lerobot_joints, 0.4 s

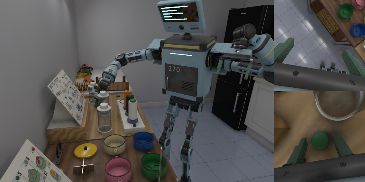R joints 69 70 -90 83 -122 59 -77, 413 -587 23, 10 -34 -94, -96 -27 -1, 57. L joints 79 71 -27 122 -93 110 -138, 396 392 456, 44 -1 -90, 0 -100 1, 110. Torso joints 501. Base. Camera 1313 535 654, -75 -58 -33, -62 79 1
{"right_j1.pos": 68.6, "right_j2.pos": 70.1, "right_j3.pos": -90.5, "right_j4.pos": 82.9, "right_j5.pos": -122.3, "right_j6.pos": 59.4, "right_j7.pos": -77.3, "right_grip.pos": 52, "left_j1.pos": 79.4, "left_j2.pos": 71.4, "left_j3.pos": -27.4, "left_j4.pos": 121.6, "left_j5.pos": -93.4, "left_j6.pos": 110.1, "left_j7.pos": -138.2, "left_grip.pos": 100, "t1.pos": 501.3, "forward.pos": 0.0, "left.pos": 0.0, "turn_left.pos": 0.0}

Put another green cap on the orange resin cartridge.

{"right_j1.pos": 68.1, "right_j2.pos": 69.8, "right_j3.pos": -90.5, "right_j4.pos": 82.3, "right_j5.pos": -122.1, "right_j6.pos": 58.8, "right_j7.pos": -77.5, "right_grip.pos": 30, "left_j1.pos": 79.5, "left_j2.pos": 71.4, "left_j3.pos": -27.4, "left_j4.pos": 121.6, "left_j5.pos": -93.4, "left_j6.pos": 110.1, "left_j7.pos": -138.2, "left_grip.pos": 100, "t1.pos": 501.3, "forward.pos": 0.2, "left.pos": -0.1, "turn_left.pos": 0.0}
